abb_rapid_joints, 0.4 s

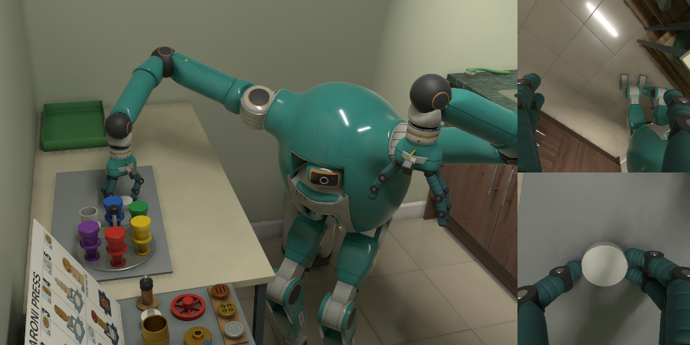R joints 95 112 -80 109 102 -71 34, 422 -477 787, -1 0 -100, 97 -26 -1, 46, tips 0 -32 146, 12 31 146, -12 31 147. L joints 155 92 -89 96 -62 115 -50, 446 341 1092, 0 0 -100, 0 -100 0, 126, tips 0 75 145, 12 -74 147, -12 -74 147. Torso joints 339. Base. Camera 1442 591 1692, -75 -45 -49, -54 84 5
T_ROB_R: MoveAbsJ [94.7,111.7,-79.9,109.2,101.6,-70.9,34.4], vmax, fine, tool0;
T_ROB_R: g_MoveTo 45.6;
T_ROB_R: Set_thumb [0.0,-32.0,145.5];
T_ROB_R: Set_index [11.5,30.6,146.5];
T_ROB_R: Set_middle [-11.5,30.8,146.8];
T_ROB_L: MoveAbsJ [155.0,92.2,-89.3,95.7,-62.1,114.8,-49.6], vmax, fine, tool0;
T_ROB_L: g_MoveTo 126.1;
T_ROB_L: Set_thumb [0.0,75.1,145.4];
T_ROB_L: Set_index [11.5,-74.1,146.5];
T_ROB_L: Set_middle [-11.5,-74.1,146.5];
Set_torso [338.6];
Set_base [0.0,0.0,0.0];

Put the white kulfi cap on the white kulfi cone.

T_ROB_R: MoveAbsJ [99.5,110.6,-72.5,105.4,104.8,-82.9,41.2], vmax, fine, tool0;
T_ROB_R: g_MoveTo 26.7;
T_ROB_R: Set_thumb [0.0,-3.9,135.8];
T_ROB_R: Set_index [11.5,9.8,140.9];
T_ROB_R: Set_middle [-11.5,7.6,139.6];
T_ROB_L: MoveAbsJ [155.0,92.2,-89.3,95.6,-62.1,114.8,-49.6], vmax, fine, tool0;
